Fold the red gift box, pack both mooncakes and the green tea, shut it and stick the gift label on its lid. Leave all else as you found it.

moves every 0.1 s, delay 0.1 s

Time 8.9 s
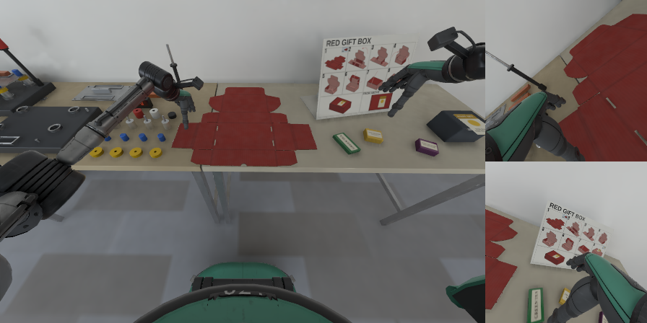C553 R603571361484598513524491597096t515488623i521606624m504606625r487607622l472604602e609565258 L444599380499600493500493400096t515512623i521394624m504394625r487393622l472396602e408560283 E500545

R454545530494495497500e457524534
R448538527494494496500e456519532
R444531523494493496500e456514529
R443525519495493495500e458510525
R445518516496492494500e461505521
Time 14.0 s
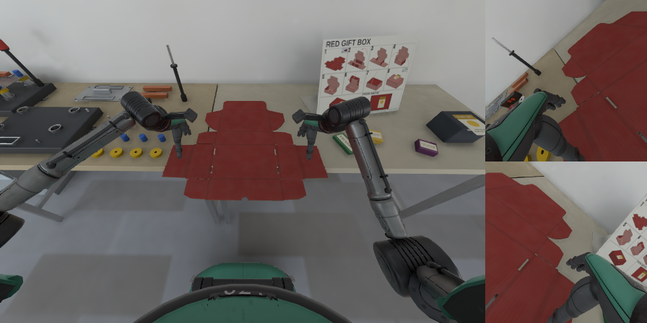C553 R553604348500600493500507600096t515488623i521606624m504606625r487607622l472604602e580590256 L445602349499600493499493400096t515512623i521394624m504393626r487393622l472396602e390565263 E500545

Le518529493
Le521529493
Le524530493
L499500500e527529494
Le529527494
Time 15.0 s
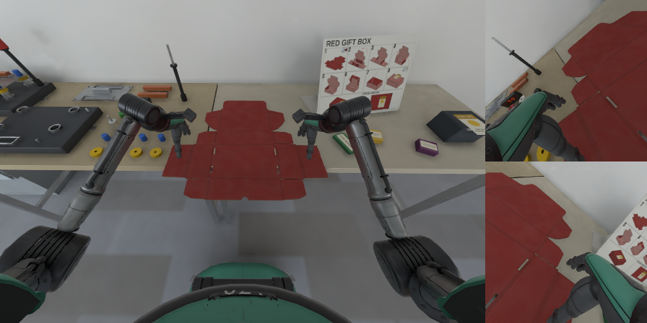C553 R553604348500600493500507600096t515488623i521606624m504606625r487607622l472604602e580590256 L445602349500600493499493400096t515512623i521394624m504393626r487393622l472396602e407584258 E500545

Re508496500
R500499500e519490501
Re526485502
Re527483503
R501500500e523484502
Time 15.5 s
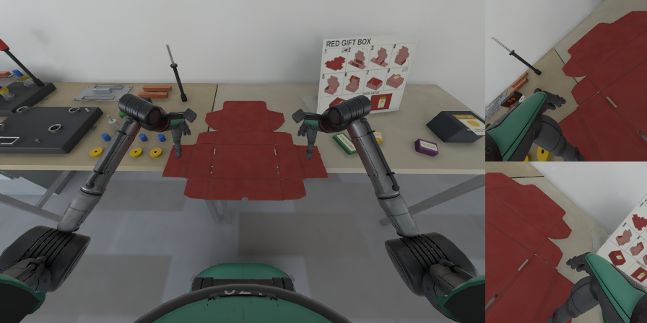C553 R553604348500600493500507600096t515488623i521606624m504606625r487607622l472604602e589585257 L445602349499600493499493400096t515512623i521394624m504393626r487393622l472396602e407584258 E500545

Re513491501
hold
hold
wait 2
Rt501500500
Rt520512503i501507497m500504500r500501500
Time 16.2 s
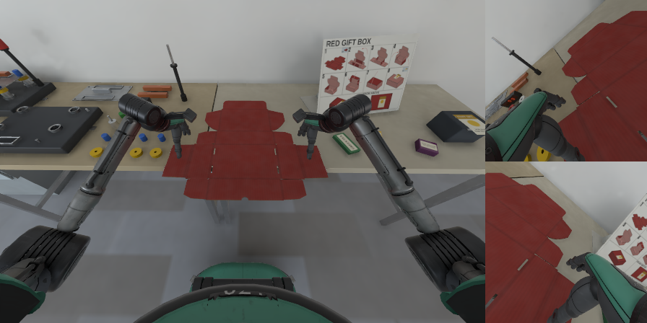C553 R553604348500600493500507600096t515488623i521606624m504606625r487607622l472604602e592582258 L445602349499600493499493400096t515512623i521394624m504393626r487393622l472396602e407584258 E500545

Rt550542496i503520489m500514497r499509497l499502499
Rt558571477i504528482m500534488r498516493l495508495
Rt532587458i505530476m500534485r496529483l491514489
Rt494575457m501527483l491514487
Rt479545473i502511489r497519485
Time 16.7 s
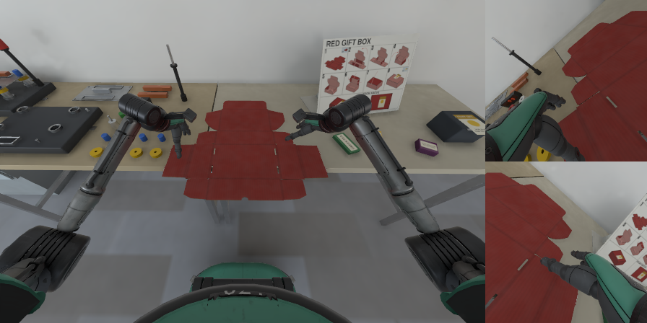C553 R553604348499600493500507600044t576583586i526638604m504646610r484635607l464617593e592582258 L445602349499600493499493400096t515512623i521394624m504393626r487393622l472396602e407584258 E500545

Rt482519489i500505494m500508492r499509491l497504495
Rt490507497r499505494l498503496
Rt495503499i500503496r500500499 Lt501500500
Rr500499500l499503496 Lt520488503i501493497m500496499r500499500
Rr500499500 Lt550458496i503480489m500483496r499491497l499498499
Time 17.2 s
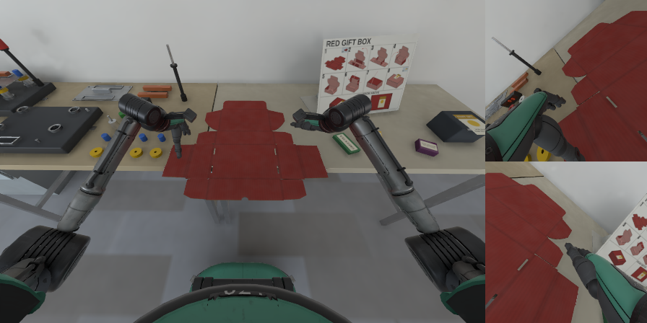C553 R553604348499600493500507600029t556603575i526640601m504654602r483641603l461619590e592582258 L445602349499600493499493400096t521510624i521393624m504392625r487393622l472396602e407584258 E500545

Rt501500499r499504495 Lt558429477i504472482m500469489r498484494l495492495
Rt501500499 Lt532413458i505470476m500467485r496471483l491486489
Rt499500500 Lt494425457m500477486l491486487
Rr500504495 Lt479455474i502489489m500486489r498486489
Lt482481490i500495494m500491492r499491492l497496495
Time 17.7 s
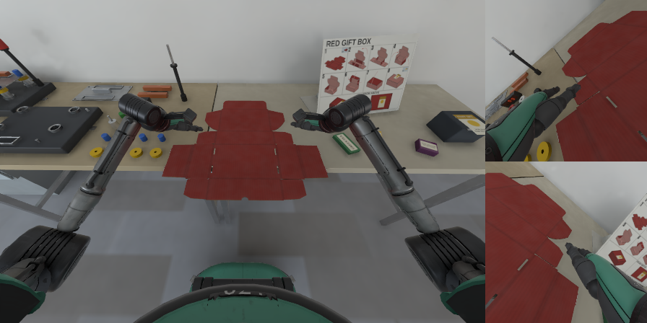C553 R553604348499600493500507600028t556604574i526640601m504654602r482642602l461620589e592582258 L445602349499600493499493400032t566403577i527360602m504352607r483362604l463381591e407584258 E500545

Lt489493498r499493493l498497496
R502500500501499501500 L503500497501501499500t495497499i500497496
R511500499504493502500 L512502485504507498500m500498498l499497496
R520500499508488504500 L521504472508513497500t498499499r499500500
R524501498510485505500 L526505464510516496500
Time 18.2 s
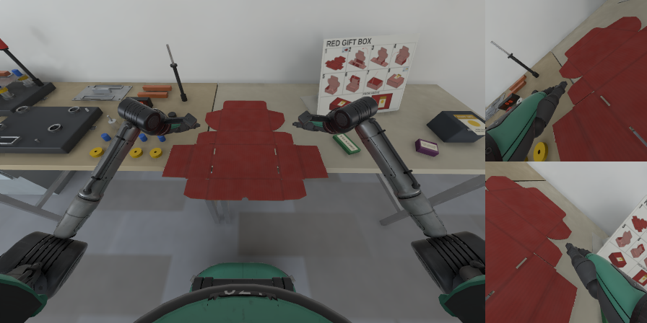C553 R557604348497600498491502600029t555604575i526640601m504654602r483642601l461620589e596582253 L449603343502600499490499401028t556396575i526360601m504346602r483356600l461381590e405586252 E500545

R523500498510485505500 L527506464509516496500r500500499
R521501500509485505500 L526507465509516496500
R519502502509485505500 L526508466509516496500r501500500
R518502502509485505500 L526508466509517496500r500497496
R518502502510485505500 L526509466509517496500
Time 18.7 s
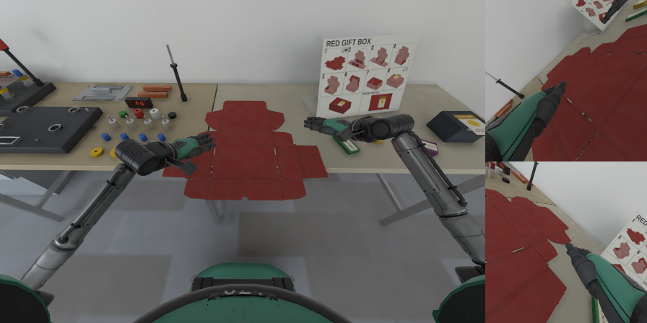C553 R568604349487598513465483592029t555604575i526640601m504654602r483642601l461620589e605579242 L464607325510598515461518409028t555396574i526360601m504346602r483358602l461380589e398587232 E500545

R517503503510485505500 L526510466509516496500
R516503504509484505500 L526512467509516496500
R514503506509484505500 L525513469508515496500
R512504507510485505500 L523514471507513496500
R511505509510485505500 L521514476506510497500
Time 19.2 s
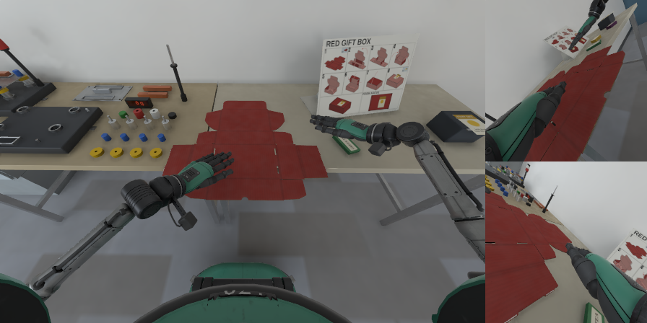C553 R575606352473593524444464575029t555604575i526640601m504654602r483642601l461620589e604579242 L477613309523594525440534427028t555396574i526360601m504346602r483358602l461380589e394583219 E500545

R510505510509485505500 L518515480504508498500
R508506512508487504500 L515515485503506498500
R505507513507489503500 L512515489
R503507514506490503500 L510516492
R502507514505492502500 L507517495
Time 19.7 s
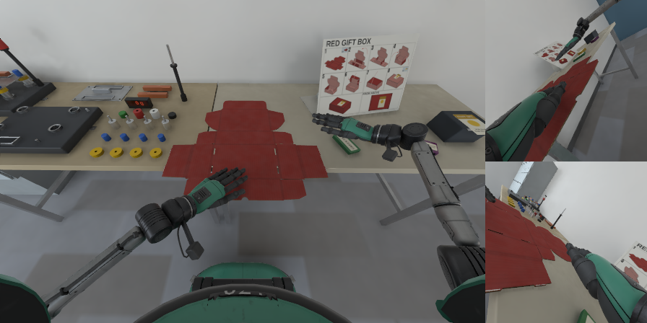C553 R579609359460587529433451555029t555604575i526641601m504654602r483642601l461620589e598580254 L485621302527592528435539435028t555396574i526360601m504346602r483358602l461380589e396584214 E500545

R501508515504494502500 L505516497
R500509517502496501500 L504516498
R498510520501498500500 L502514498
R494512523 L500512499
R489514524501500500500l499502497 L499510499
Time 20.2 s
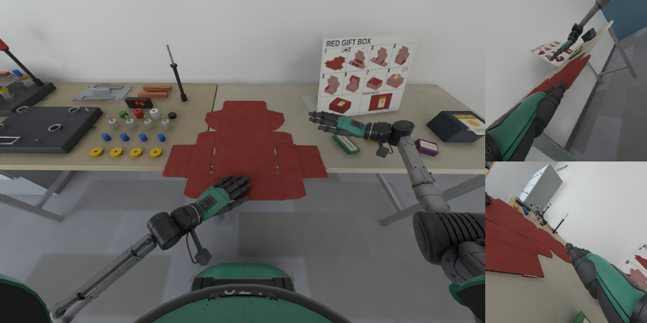C553 R579614368456585530430447549029t555604575i526641601m504654602r483642601l461620589e592575268 L487628301528592528435539435029t555396574i526359600m504346602r483357600l461380589e398585213 E500545

R485515526 L500509500r499498496
R485515524 L500509500i501497496r499498497
R490509515 L500510501r499498497
L500510502
R501501500 L500507502r499499497l499497496
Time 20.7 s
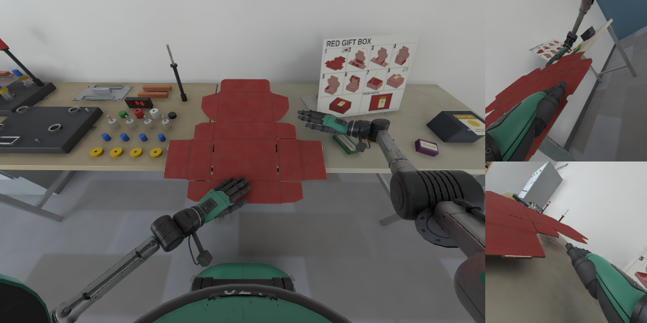C553 R573620377456585530431447549029t555604575i526641601m504654602r483642601l460620589e584566282 L487633301528592528435540435029t555396574i527359600m504346602r482355598l461380589e399586213 E500545

Rr500499500 Lr499499497l499497497
Rr500503496 Lr499499496
Ll500498497
Ll500498498
Lm500501500r499500498l500499499
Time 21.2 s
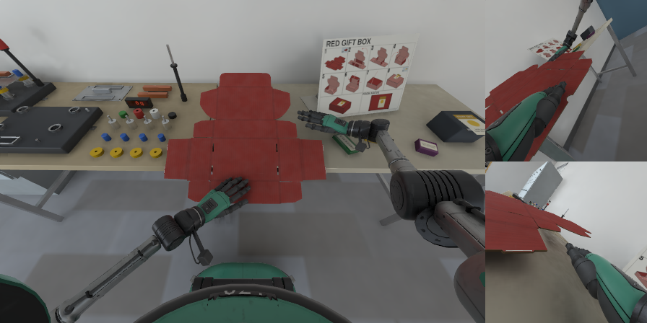C553 R573620377457585530431447549029t555604575i526641601m504654602r483642602l460620589e584566282 L487634301528592528435540435029t555396574i527359600m504345601r482354594l460377585e399586213 E500545

R497500501 Lr499501499l500501500
R484501503500499500500 Lr500501500l500501500
R470503506 Lm500501500r500501504l500501500
R463503507500499500500 Lm500499498r501501504
R462503507500499501500 Lm500499498r501502505
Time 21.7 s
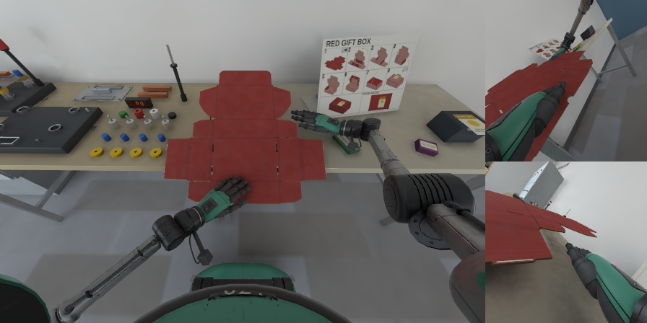C553 R563621379456585530430447548029t555604575i526641600m504654602r483642601l460620589e580570281 L487634301528592528435539435028t555396574i527359600m504347603r482354595l460377585e399586213 E500545

R461503507500498501500 Lr500501502
R461504507 L500499499m500499497r500501502
R462503507501499500500 L500495498m500499496l500500501
R465503506501499501500 L500490498m500498495
R477502504 L501483501m500498495
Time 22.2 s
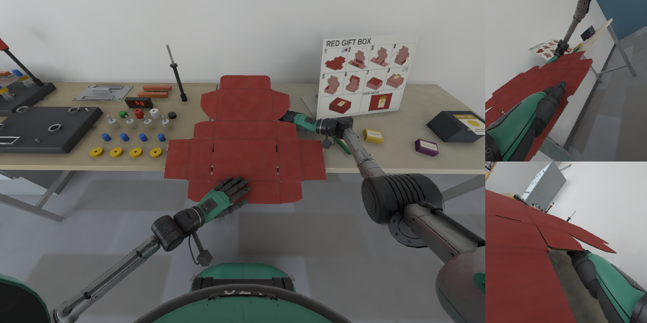C553 R543623383454584529430446546029t555604575i526641600m504654602r483642601l460620589e571572283 L487631301528592528435539435028t555396574i527359600m505347601r482355597l460377585e399586213 E500545

Rt499501500 L503477506i500497496m499500500
Rt500501500m500501499 L508472517m500502504
L513471529l500500499
Rm500501498 L516480538m500500501
Rm500499501 L517492541
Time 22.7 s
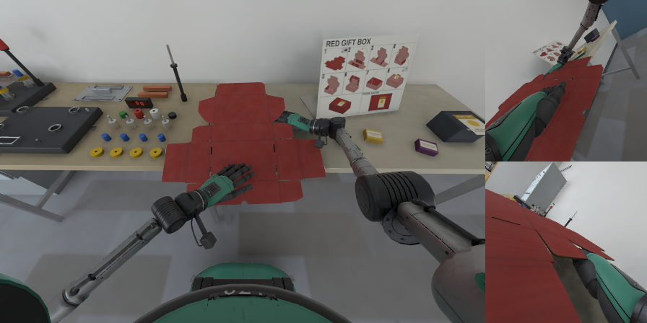C553 R541623383454584529430446546029t555604574i526641600m504654601r483642601l460620588e570572284 L492619312527592528435539435028t555396574i526359600m504347602r482355598l460378585e403590224 E500545

L516499539
Rr500499500 L514500533
R500499499m501500500r499503496 L508501521
Rm501501499 L502503510l500500501
L499508504
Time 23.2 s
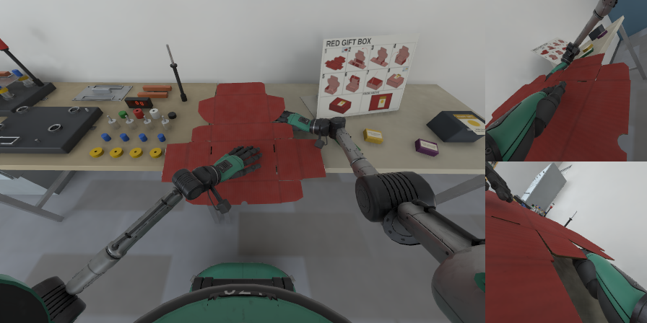C553 R541623383454584529430446546028t555604574i526641600m505654602r483641602l460621588e570572283 L497620326527592527435538434029t555396574i526359600m504346602r482355598l460377585e410594237 E500545

Rm500499500 L500511503
L500515502
R499498500 L500517501
R495488502502497503500r500503496l500502497 L500521501l500500499
R491478502504495506500t501500500m499501499 L500523500r500501501
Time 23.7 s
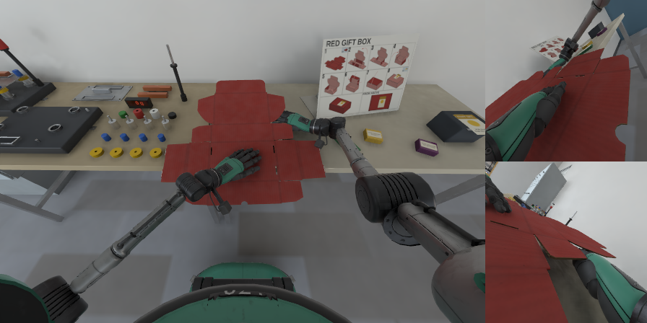C553 R541622384453583529430444544028t555604575i526641600m505653602r483642601l460621588e570571284 L497626328528591529436541435030t555396574i527358599m504344599r482352594l460377584e411594236 E500545

R493470495504494506500 L499520499i500499498m500503503
R498469484502495503500e518520478 Li500500499r500505506l500503504
R503472471500495501500t501501497m500500501e526526467 Li500504504r500504506
R504477460499493500500e527525464 Li501501500m501507509r500505507
R506485455498491499500t499502496e524520466 Li500504503r501506507l499505506
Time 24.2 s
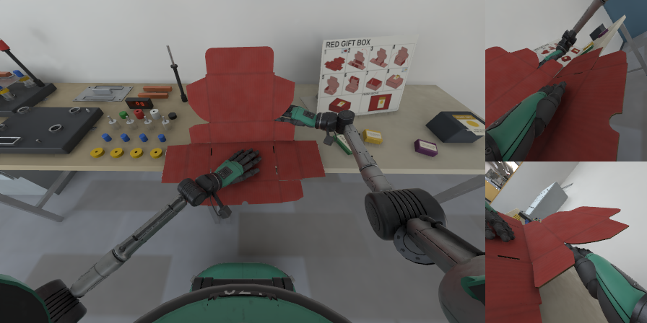C553 R539608373446580527428440535031t556602577i526641600m504654602r483642601l461620588e579580273 L498628328530589533437545437032t555396574i527356596m504343596r482350591l460374581e411594236 E500545

R506489456498490498500t499503496e521512471 Li500501500m500508510r500507509l499504505
R508492462497490495500t499503496e520504478 Li499504503m500507509r500508509
R509493468496491491500t503502495e520497486 Li500501498m499508509r499508510l499505506
R509498475495492487500t504500497e519493493 Lt499500500i499500498m499506506r500506506
R509498482495493484500t505499498 Li499501498l501500500
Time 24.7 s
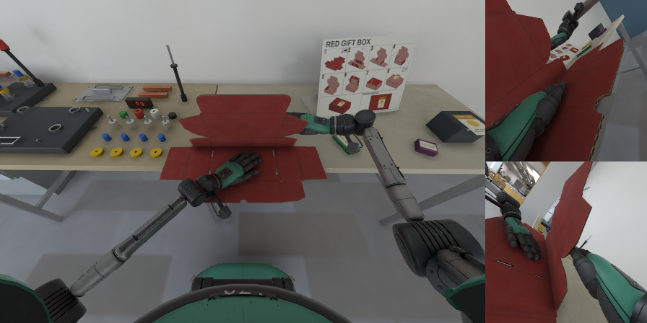C553 R543605353455588514416453526026t552606572i526641600m504654602r483642601l461620588e589582262 L497630328530590531436543437030t555396574i527356595m505346601r483355597l460378586e410594236 E500545

R509500488495493483500t505499499 Lt501500500i499500499m499506507
R508500493495493483500 Lt502501500
R507503494496492484500t504498501i501503497 Li500499500m498506507
R506505494497492485500t504498501i501503496 Lt499500501i500499501r499506506l500499500
R505509491498492489500t503498502 Lt500500501i500500502m498506506
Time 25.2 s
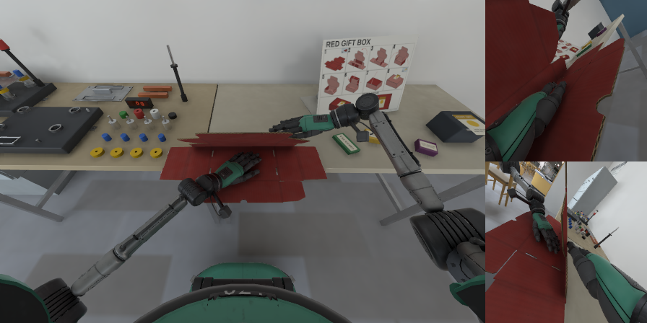C553 R547606348479598503404479517028t556606571i527643598m504653602r483642601l461620588e594576266 L497630328529590531436543436031t555396574i527355594m506346601r483355597l460378586e411594236 E500545

R503512488499492494500t503498502 Li500502503m497506506
R501518490500494498500t503497503
R500521494i500499501 Lm497507507r499506506l500500499
R500517498t502497503
R500511500 Lr499506506l500500499
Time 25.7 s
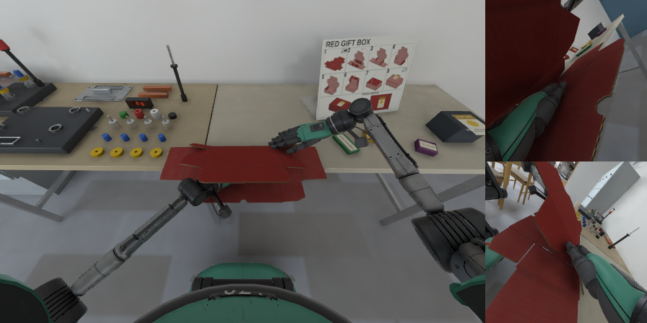C553 R549613344485599501401485509031t558604573i527646593m504653602r483642601l461621588e594576265 L497630328529590531436543436030t555396575i527356596m505347602r482356598l460377585e411594236 E500545

Rt500498503 Li500501502
Rt501498503i500496505 Lr499506507l500500501
Rt501498503 Li501502502
R500510500t500498503i500495506 Li501501501r499505506
R500514499i500494507 Li501500500m498507507
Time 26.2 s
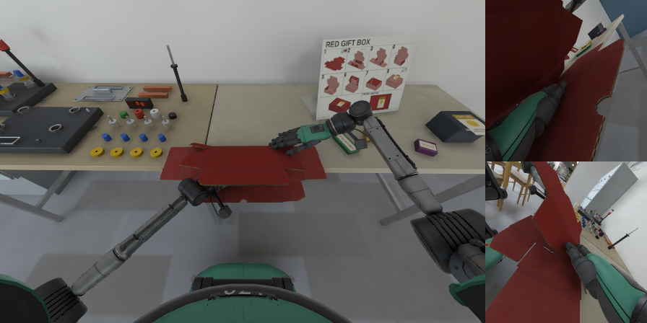C553 R549613344484599500402484509032t557603574i527647592m504653602r483642601l461621588e594577265 L498630328529590531436543436030t555396575i527356596m505347602r482355598l460377585e411594236 E500545

R499514499t500498503 Li500502502r499505505l500500499
R499511500i501493509 Li500502502r499504505
Rt500499503i501492511 Lm497507508l500500499
R499509501i501491512 Li501502502r499504504
Ri501489514 Lr499505505
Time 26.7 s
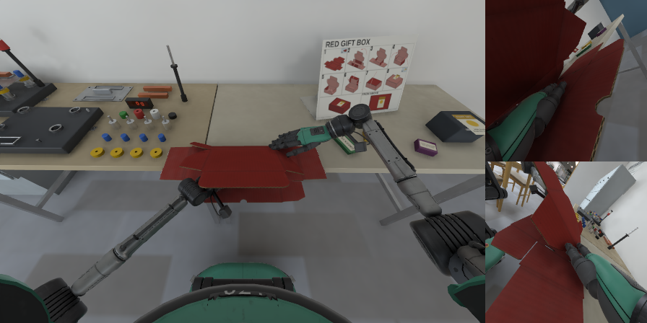C553 R549615343482598500402482509034t556603575i526649589m504653602r483642601l461621588e594577264 L497630328529590531436543436030t555396575i527356596m504346602r482355598l460377585e411594236 E500545

Rt500499502i501485516 Li500502503r500505505
Ri501485517 Lr500504504
Ri502484517r500499500 Li500502502r500504503
Rt501499500i502486515r500503496 Li500503502m498506506r500503502
R499513500 Li500502502r500503502
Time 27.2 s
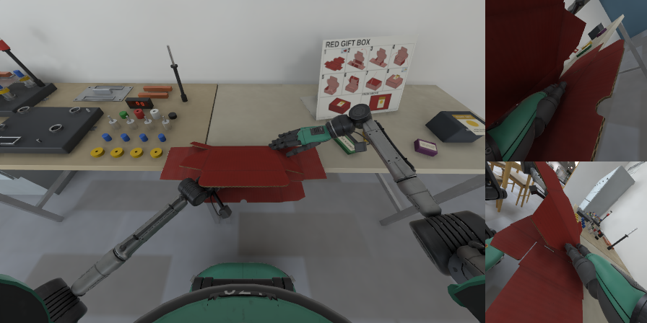C553 R549615344482598501402482509033t557602576i527648591m504653602r483640603l461621588e594577265 L498629328530590531436543437029t555396575i527357597m504347603r482356599l460377585e411594236 E500545

R499516499t499500500i502485516 Li500501501r500503502
R499516499t499501500 Li500502502r500502500
Rt499501500i501483517l499502497 Li500501502r500501499
Ri500482518 Lm498506506r500501499
Rt498501500i500481519 Lr500503501
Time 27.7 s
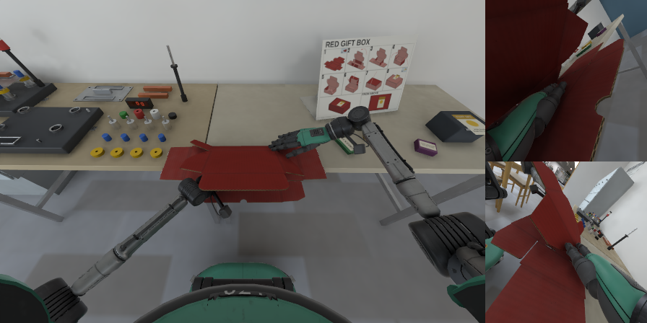C553 R548616343481598501402481509033t557603575i528648590m504653602r483642601l460621588e593578264 L497630328529591531436543436030t555396575i527355596m504346601r482355596l460377585e411594237 E500545

Rl500502497 Li500504504
Rt498501500i500480520 Li500505505r500502501
Ri500479520 Li500504504r500501500
Ri499479521 Li500502502r500501502
R500512500t498500501i499478522 Lt500500499i500503502
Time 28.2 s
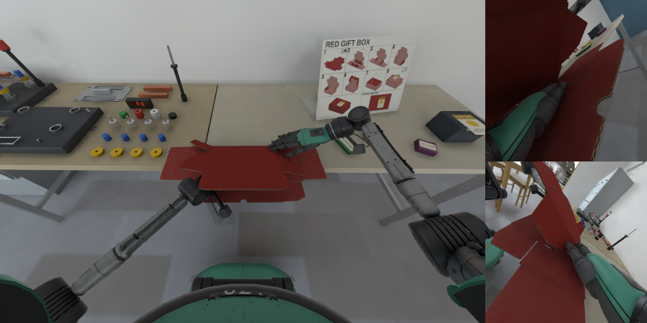C553 R548616343481598501402481509031t556604574i528648591m504653602r483642601l461621588e593578264 L498630328529591530436542436030t555396575i527356596m504346601r482356595l460377585e411594237 E500545

Ri499477522 Lm498507508r500501503
Rt500499501i499476522 Li500503503
Ri499475523 Lt501500500i500503503m498508508r500502503
Ri499474523 Lt502501500i499505505m498508508
Rt499500500i499474523 Lt500500501i500504504r501503503
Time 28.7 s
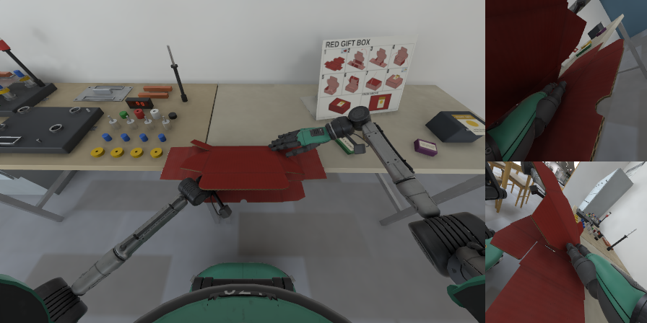C553 R548616344480598501402480509031t555604574i528647593m504653602r483642601l461621588e593578264 L498630328529591531436542436030t556396574i527357596m504346601r482355596l460377585e411594237 E500545

Ri499473523 Li500504505m498508508r501503504
Ri498473523
Li499503504m498508508
Ri498473523r500499500 Lt501500500i499504505m498508508
Rt501500501r499503496 Lr500502503
Ri499472523 Lt499500500i499503504
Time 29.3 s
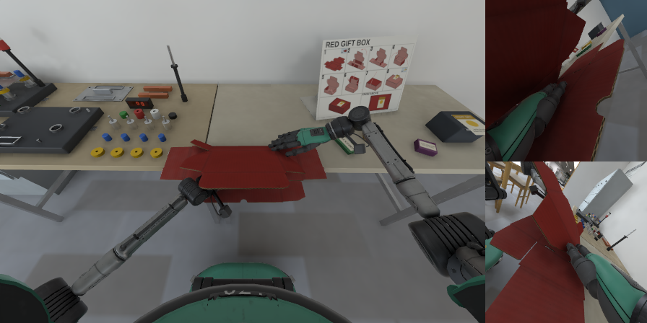C553 R548616344480598501402480508031t554604574i527646593m504653602r483640603l461621588e593578264 L498630328529590531436543436030t557396574i527357597m504347602r482356597l460377585e411594237 E500545

Rt500500501
Rt503499500i498472523
Rr500503496 Lm498508508r500501502
hold
Rt503498500i498472523 Lr500501501
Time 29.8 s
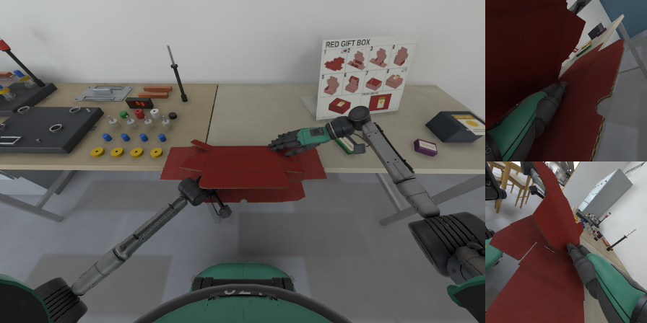C553 R548615344480598501402480509030t554605574i527646594m504653602r483642601l461621588e593578264 L498630328530590531436543436030t555396574i527356597m504347602r482355597l460377585e411594237 E500545

Rt503498500 Lm498508509r500502502
hold
Rt502499501 Li500503503r500501501
Lm498508508r500502502
Ri498472523 Lm498507508
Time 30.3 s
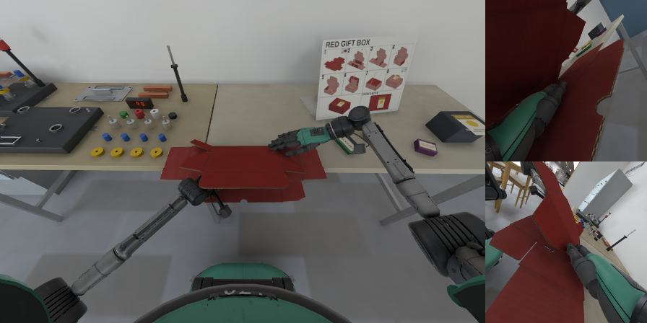C553 R548615344480598501402480509031t555604574i527645594m504653602r483642601l461621587e593578264 L498630328530590531436543436030t555396574i527356596m504346602r482355597l460377585e411594237 E500545

hold
Rt503499500 Li499504504m498508508
Lm498511511
Lm498510510
Lm498508508r501502503
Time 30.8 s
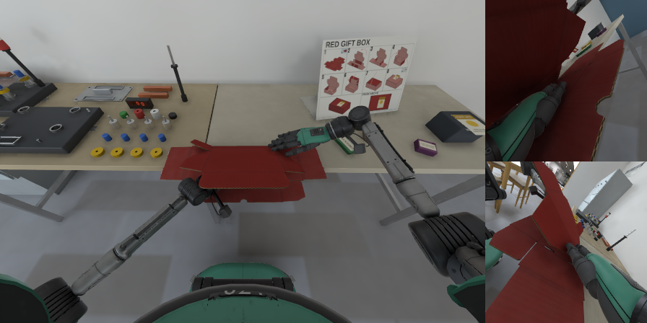C553 R548615344480598501402480509030t555604574i527645594m504653602r483642601l461621587e593578264 L498630328530590531436543436030t555396574i527357597m504347602r482355597l460377585e411594237 E500545

Rt503498501 Li500504505m498508507
Ri497472522 Lm498507507
Li500503504r500504504
Rt502499501 Li499504504r500505504
Rt501499500 Lr500504503
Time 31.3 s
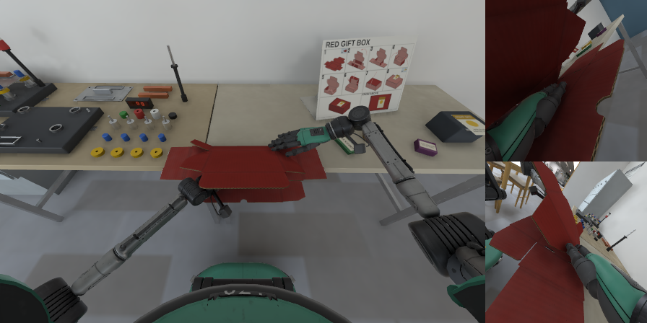C553 R548615344480598501402480508031t555604575i527645595m504653602r483642601l461621587e593578264 L498630328529590531436543436030t555396574i527357597m504347602r483355598l460377585e411594237 E500545

Rt502499500 Lr500502502
Lr500503503
Rt503499500 Lr500502502
Lr500502503
Lr500503503
Rl499503496 Lr500502503
Rt500499501
Rl499502498
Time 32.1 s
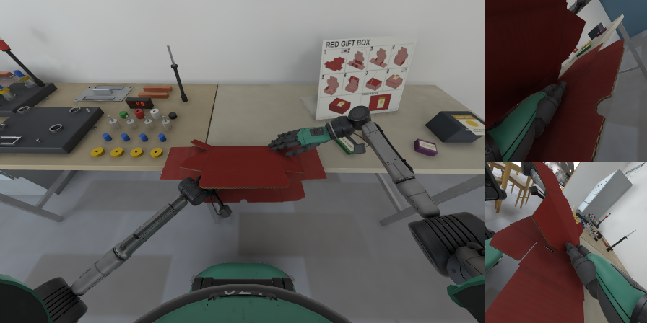C553 R548615344479598501402479508031t556604574i527645595m504653602r483642601l460623586e593578264 L498630328529591531436542436030t555396574i527357597m504346602r482355597l460377585e411594237 E500545

Rt502499500i498473522l500501498 Lr500502502
Rt503499500l500502498 Li500503504r500503502
Rl500499500 Lr500502502
Rl500499501 Lm498508508
Rt501499501 Lr500503503
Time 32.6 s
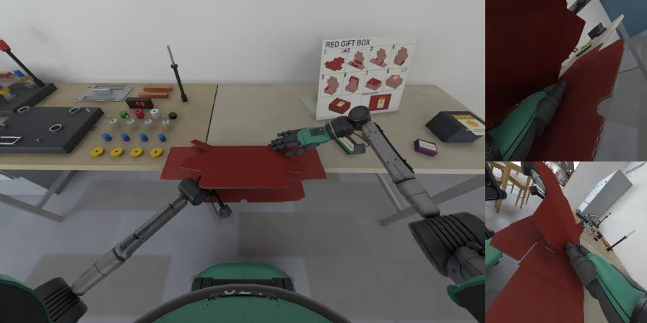C553 R548615344480598501402480508031t556604574i527645595m504653602r483642601l460623585e593578264 L498630328529591531436542436030t555396574i527356597m504346602r482355597l460377585e411594237 E500545

Rt500500501 Lr500503503
Rt499500501
Rt497500501i498472522 Lr500503503
Rt496500501
Rt495501501 Lr500503504
Rt498501501 Lr500502503
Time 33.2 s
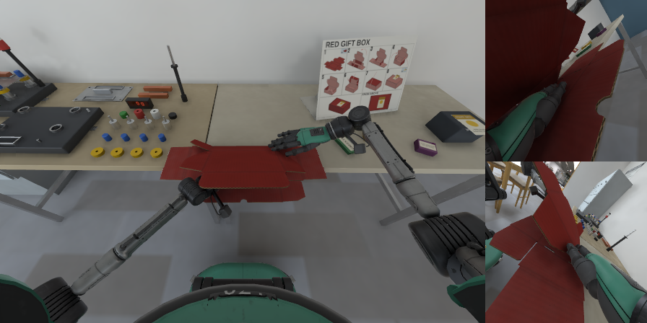C553 R548615344480598501402480508030t552604574i527645595m504653602r483642601l460623585e593578264 L498630328530591531436543436030t555396574i527356597m504347602r482356597l460377585e411594237 E500545

Rt498500501 Lr500503504
Rt498500501 Li499503503r500503503
Rt501499500
Rt500500501
Rt500500501
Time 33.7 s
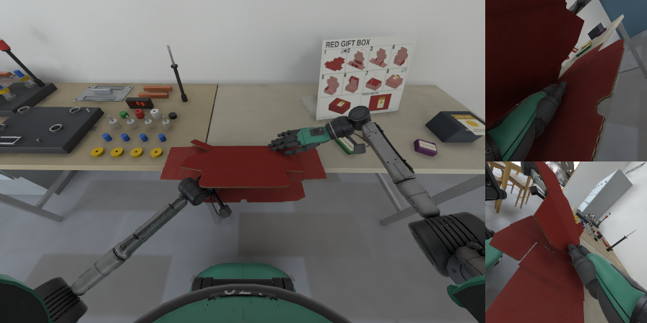C553 R548615344480598501402479508029t550605575i527645595m504653602r483642601l460623585e593578264 L498630328529591531436542436030t555396574i527356597m504347602r482355598l460377585e411594237 E500545

Rt500500501
Rt501499500 Li500503503
Rt504498499i499472522
Rt505498499
Rt503499500 Lm499508508r501502503
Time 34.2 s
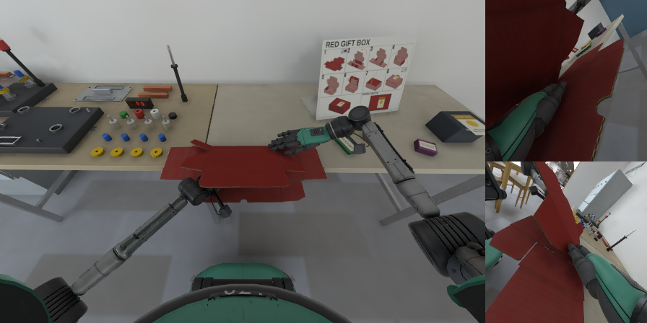C553 R548615344480598501402479508029t550605574i527645595m504653602r483642601l460623585e593578264 L498630328529591531436542436030t555396574i527357597m504347602r482355597l460377585e411594237 E500545

hold
hold
Rt500500501
Rt499500500 Lr500503503
Li499503504
hold
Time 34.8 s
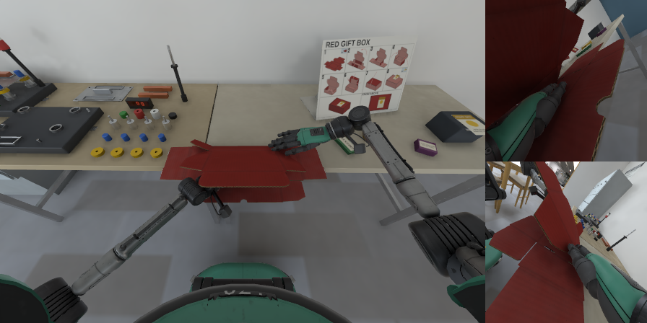C553 R548615344480598501402479508029t550605574i527645595m504653602r483642601l460623585e593578264 L498630328529591531436542436030t555396574i527357596m505347602r483355598l460377585e411594237 E500545

Rt499500501 Lr500502502
R502514500r500499500
R502502502i498473522r500503496 Li499503503
R502487505
R502481508500501494500t503499500 Lm498508508
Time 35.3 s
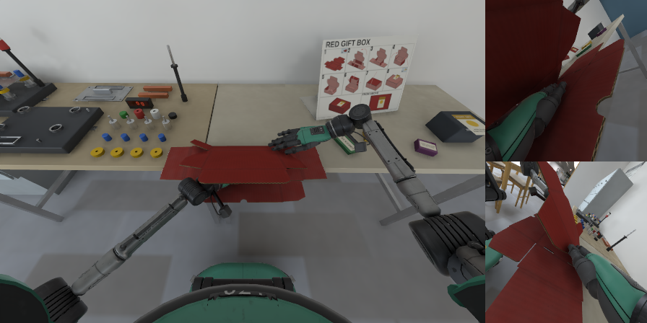C553 R548612344482598501402482509024t549606575i524635605m504653602r483641602l460623585e594577265 L498629328530590531436543436030t555396574i527356597m505347602r483355597l460377585e411594236 E500545

R501482509500502498500t506499500i501482512
R499486509501505504500i502493504 Lr499503503
R496490509502509509500t504499500i503499500
R494495510503510514500i502505497 Li499503504
R492498513504509516500i502510493 L498508500496500503500
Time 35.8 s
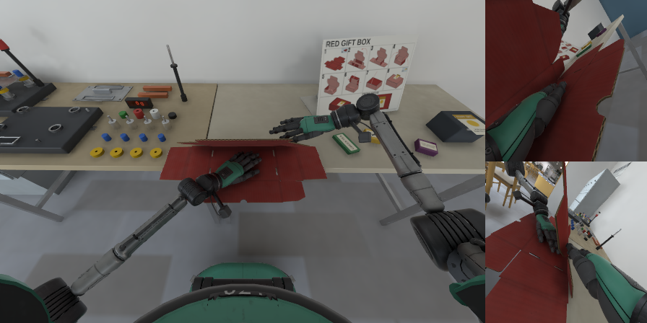C553 R546605348471596506406471519019t555604575i526622614m504653602r483642601l460623585e593578264 L498629328530590531436543436030t555396574i527356597m504347602r482355597l460377585e410594236 E500545

R491501515504508517500t502499500i500517487 Lm498507508
R490503518504508517500t500499500i500516486 Li499502502
R490504521505507515500t501499500 Li500502502
R492504524505507513500t500500499i500505495 Lr500502503
R504503528503507509500 Li500504503m498507507
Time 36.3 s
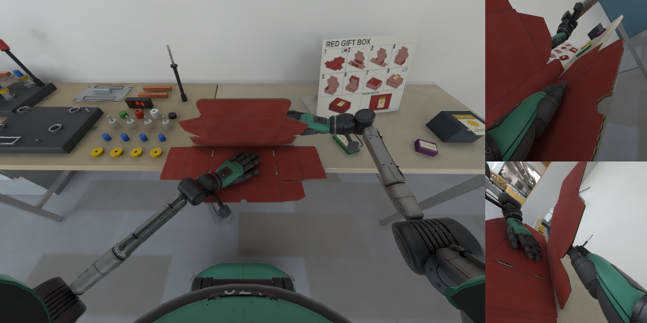C553 R541605359447583518422444528030t556603574i527642598m504653602r483642601l460623585e585583265 L497630328530590531435543437030t555396574i526356596m504346602r482355597l460377585e410594237 E500545

R520503531502506505500t500501500 Lt499499500i500504504
R536501527501505502500 Lt500499500m499507507r500502502
R545500518500503500500 Li500504505m499508508r500501501
R550496505499499496500 L499500499t501501500r500502502
R552492494498495493500 L499491499t498500500i500504504
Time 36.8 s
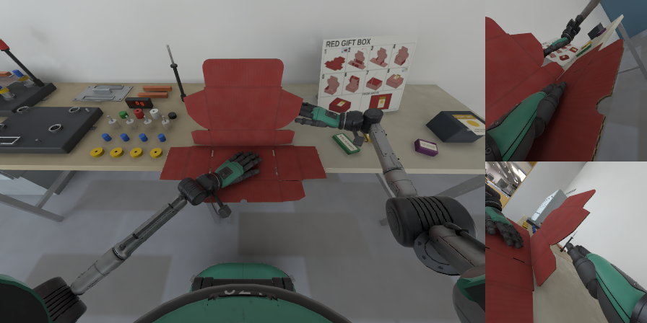C553 R559605369446581523425442532030t556604574i527643597m504653602r483642601l460623585e586574274 L497629328529591530435542436029t555396574i526357597m504347602r482355598l460377585e410594236 E500545

R547489484498493492500 L499483497t501500500r501502502
R539489478497493493500 L499479494t501500500i500500501r500499499
R524495470 L496472495499501501500i500497497m501498498e496498501
R508502463e521519461 L492466499499503501500i500497497m501494494
R495511455500501500500 L485459504499507503500i500498497m501494493
